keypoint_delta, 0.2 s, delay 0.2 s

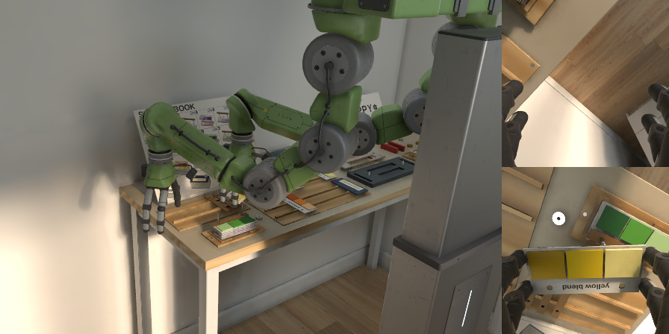R -5 619 1288, 0 100 0, -43 0 -90, 116, tips 18 -66 147, 18 66 147, -18 66 147, -18 -66 147. L -201 622 1139, 1 100 1, -16 1 -99, 126, tips 18 71 146, 18 -71 147, -18 -72 147, -18 72 147. Base. Camera 711, 2 39 92, 100 -4 0

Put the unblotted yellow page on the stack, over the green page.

R489504443531501458468500541t500504501i500492502m500491502r500510502 L494499496503500498495502499t500501500i500500500m500500500r500500500 B500500500
